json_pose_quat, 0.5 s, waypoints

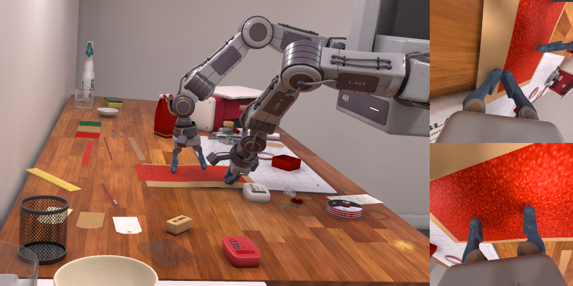R 440 -251 21, -17 0 -98, 98 1 -17, 71. L 342 -156 23, 13 -61 -78, -3 -79 61, 0. Base. Camera 681 1204 439, -20 -95 -23, -98 18 10
{"right": {"position": [0.440, -0.251, 0.021], "rotation": [0.061, -0.701, -0.708, 0.062], "gripper": 0.071}, "left": {"position": [0.342, -0.156, 0.023], "rotation": [0.322, 0.945, 0.005, 0.066], "gripper": 0.000}, "base": [0.000, 0.000, 0.000]}

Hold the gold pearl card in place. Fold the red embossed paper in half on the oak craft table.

{"right": {"position": [0.476, -0.251, 0.015], "rotation": [0.035, -0.700, -0.712, 0.034], "gripper": 0.072}, "left": {"position": [0.341, -0.156, 0.019], "rotation": [0.319, 0.945, 0.005, 0.065]}}
